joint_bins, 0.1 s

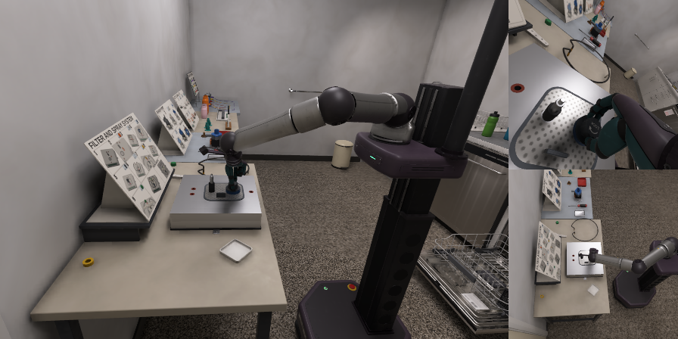R joints -31 84 -57 67 28 59 91, 623 -80 105, -4 1 -100, -16 -99 0, 32, tips 9 23 124, 25 68 125, 7 71 125, -10 43 56, -22 42 51. Torso joints 883. Base. Camera 652 885 589, -11 -91 -40, -99 9 6

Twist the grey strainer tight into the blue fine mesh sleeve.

128 128 128 128 128 128 128 44 128 128 128 128 128 128 128 128 128 128 128 128 128 128 128 128 128 128 128
